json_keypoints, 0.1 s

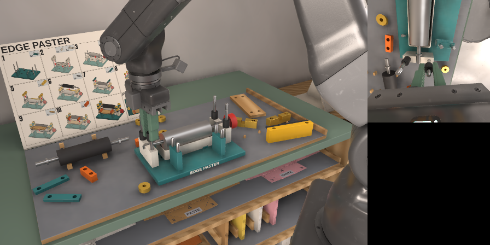R 522 -49 936, 0 0 -100, -92 39 0, 17. Base. Camera 122 483 1319, 44 -76 -48, -87 -49 -4
{"arm": {"points": [521.5, -49.4, 1056.4, 538.7, -56.4, 936.4, 505.1, -42.0, 936.4]}, "base": [0.0, 0.0, 0.000]}

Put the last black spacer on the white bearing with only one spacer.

{"arm": {"points": [521.8, -49.6, 1035.6, 531.4, -53.4, 915.6, 513.0, -45.6, 915.5]}}
